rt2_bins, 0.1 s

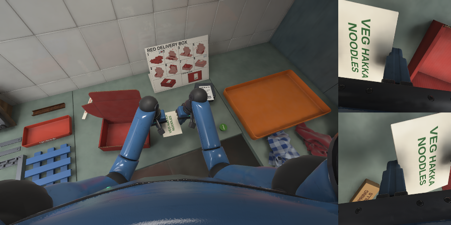R 449 -92 144, -4 29 -96, -15 94 29, 0. L 431 18 145, 2 -14 -99, -15 98 -14, 0. Base. Head -5 61. Camera 96 -5 888, 49 -4 -87, -8 -100 0

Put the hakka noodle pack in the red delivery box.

0 129 146 128 126 127 125 254 129 146 128 128 129 127 254 128 128 128 128 128
